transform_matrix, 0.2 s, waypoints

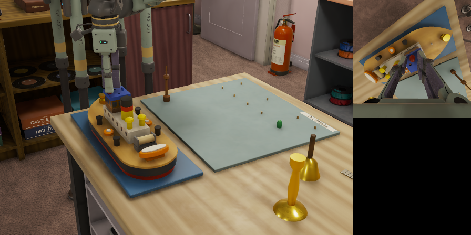R 635 -252 157, 0 0 -100, -83 55 0, 25. Base. Camera 1593 -656 587, -75 47 -46, 53 85 0
matrix: -0.554 -0.832 0.004 0.635 -0.832 0.554 0.000 -0.252 -0.002 -0.003 -1.000 0.157; gripper: 0.025
base: 0.000 0.000 0.000

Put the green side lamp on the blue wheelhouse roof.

matrix: -0.556 -0.831 0.002 0.646 -0.831 0.556 -0.002 -0.231 0.001 -0.003 -1.000 0.171
